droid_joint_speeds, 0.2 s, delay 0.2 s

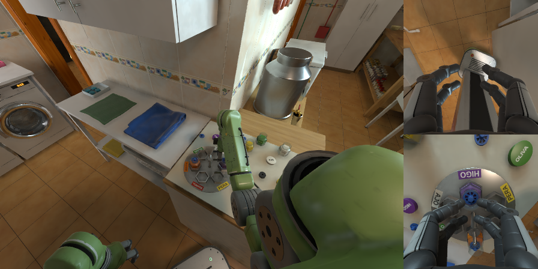R joints 20 -22 78 56 120 148 -49, 451 -329 109, 0 0 -100, -86 50 0, 20, tips 18 -17 146, 18 19 147, -18 13 146, -18 -14 146. L joints -3 -67 63 118 118 150 -127, 243 188 98, 0 0 -100, 36 -93 0, 40, tips 18 28 147, 18 -28 146, -18 -28 146, -18 28 147. Torso joints 780. Base. Camera 102 -36 756, 61 -30 -74, -45 -89 0

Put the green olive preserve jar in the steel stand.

[0.38, 0.42, -0.06, -0.38, 0.04, -0.05, -0.34, 0.57, 0.000, 0.000, 0.000, 0.000, 0.000, 0.000, 0.000, 0.010, 0.001, 0.000, -0.010, 0.001, -0.01, 0.00, 0.00, 0.00, -0.01, 0.00, 0.01, 0.69, 0.000, 0.000, 0.000, 0.000, 0.000, 0.000, 0.000, 0.000, 0.000, 0.000, 0.000, 0.000, 0.000, 0.000, 0.000, 0.00]
